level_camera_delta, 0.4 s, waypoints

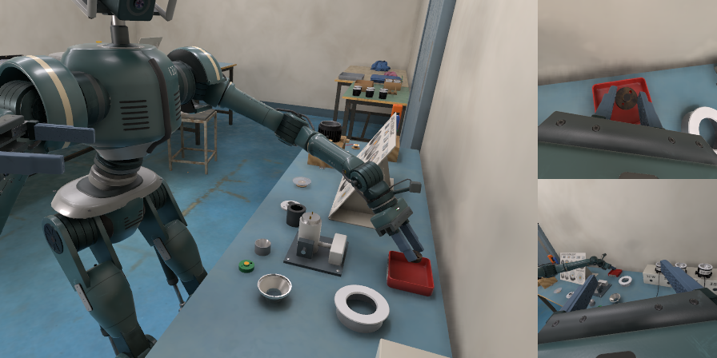R -240 166 431, 99 7 15, 15 -5 -99, 110. L 371 492 713, 55 70 -46, -64 0 -77, 37. Base. Camera 566, 2 41 91, 100 -5 0

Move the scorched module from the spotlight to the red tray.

R500500500 L499522500501506500496 B500500500
